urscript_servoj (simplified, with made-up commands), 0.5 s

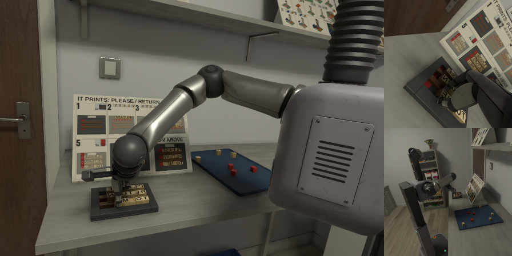R joints 103 3 56 94 71 80 -47, 492 38 29, 1 -1 -100, 78 -62 1, 8, tips 13 24 104, 13 52 105, 5 38 53, -8 37 47. Torso joints 821. Base. Camera 74 439 379, 46 -86 -23, -86 -49 10
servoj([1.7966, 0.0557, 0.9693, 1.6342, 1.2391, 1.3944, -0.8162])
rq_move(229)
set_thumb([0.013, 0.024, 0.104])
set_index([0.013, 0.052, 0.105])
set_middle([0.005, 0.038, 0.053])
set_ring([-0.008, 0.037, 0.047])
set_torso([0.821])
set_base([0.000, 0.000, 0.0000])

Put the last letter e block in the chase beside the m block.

servoj([1.7948, 0.0542, 0.9673, 1.6323, 1.2372, 1.3944, -0.8153])
rq_move(208)
set_thumb([0.013, 0.019, 0.105])
set_index([0.013, 0.057, 0.106])
set_middle([0.005, 0.038, 0.052])
set_base([0.000, 0.000, 0.0003])
